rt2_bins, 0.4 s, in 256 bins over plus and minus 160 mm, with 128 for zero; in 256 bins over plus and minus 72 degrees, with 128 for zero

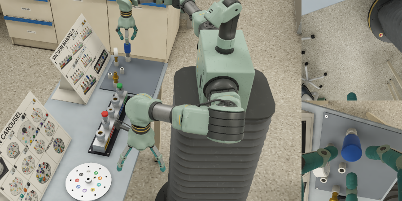R 428 -590 1003, 0 0 -100, -89 46 0, 45, tips 0 -31 146, 26 15 146, -26 15 147. L 326 358 1162, 0 0 -100, 0 -100 0, 142, tips 0 82 147, 71 -41 147, -71 -41 147. Base. Camera 298 1178 2190, 0 -73 -68, -100 -1 1

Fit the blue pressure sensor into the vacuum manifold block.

0 128 128 108 128 128 128 174 128 128 128 128 128 128 128 128 128 128 128 128 128 128 128 0 128 128 128 128 128 128 128 128 128 128 128 128
